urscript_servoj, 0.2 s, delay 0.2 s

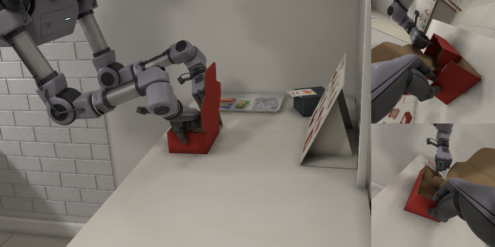R joints 19 -5 92 43 -95 -68, 510 -90 52, 5 20 -98, 19 96 21, 0, tips 15 38 124, 21 53 125, 5 44 63, -12 43 55, -28 40 51. L joints 12 0 101 45 -83 -87, 533 136 60, 45 -14 -88, -5 98 -17, 0, tips 15 -34 123, 21 -51 124, 5 -44 66, -12 -42 58, -28 -39 53. Torso joints 477. Base. Camera 932 -1390 588, -29 90 -34, 96 28 -8
servoj([0.3273, -0.0895, 1.6013, 0.7484, -1.6590, -1.1834]) # right
rq_move(255) # right
set_thumb([0.015, 0.038, 0.124]) # right
set_index([0.021, 0.053, 0.125]) # right
set_middle([0.005, 0.044, 0.063]) # right
set_ring([-0.012, 0.043, 0.055]) # right
set_little([-0.028, 0.040, 0.051]) # right
servoj([0.2056, -0.0011, 1.7643, 0.7820, -1.4469, -1.5257]) # left
rq_move(255) # left
set_thumb([0.015, -0.034, 0.123]) # left
set_index([0.021, -0.051, 0.124]) # left
set_middle([0.005, -0.044, 0.066]) # left
set_ring([-0.012, -0.042, 0.058]) # left
set_little([-0.028, -0.039, 0.053]) # left
set_torso([0.477])
set_base([0.000, 0.000, 0.0000])

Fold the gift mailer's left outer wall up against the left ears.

servoj([0.3248, -0.0869, 1.5813, 0.7540, -1.6551, -1.1967]) # right
set_thumb([0.019, 0.049, 0.121]) # right
set_index([0.020, 0.037, 0.118]) # right
set_middle([0.005, 0.045, 0.063]) # right
set_little([-0.027, 0.040, 0.051]) # right
servoj([0.2018, 0.0168, 1.7729, 0.7946, -1.4481, -1.5138]) # left
set_thumb([0.016, -0.038, 0.122]) # left
set_index([0.021, -0.048, 0.123]) # left
set_middle([0.005, -0.045, 0.065]) # left
set_ring([-0.012, -0.042, 0.057]) # left
set_little([-0.028, -0.039, 0.052]) # left
